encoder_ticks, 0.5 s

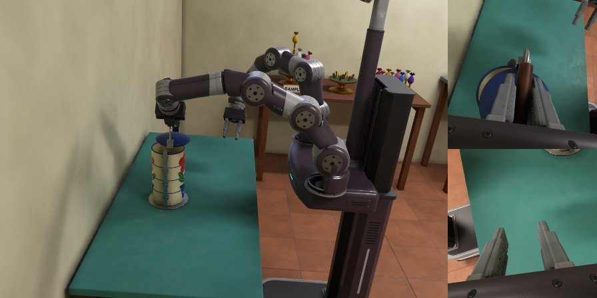R joints 46 17 53 71 -143 -71 -150, 374 -334 153, 14 67 -73, 99 -17 4, 42. L joints -5 37 17 50 -134 -76 -96, 576 -13 326, 1 -70 -71, -100 -1 0, 22. Torso joints 646. Base. Camera 365 1375 877, 2 -91 -42, -100 -4 5
2574,2237,2651,2854,417,1238,345,42,1992,2468,2247,2621,527,1185,951,22,646,0,0,2048

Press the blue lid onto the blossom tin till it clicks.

2574,2236,2652,2855,416,1238,344,42,1973,2539,2220,2561,533,1194,976,0,646,0,0,2048
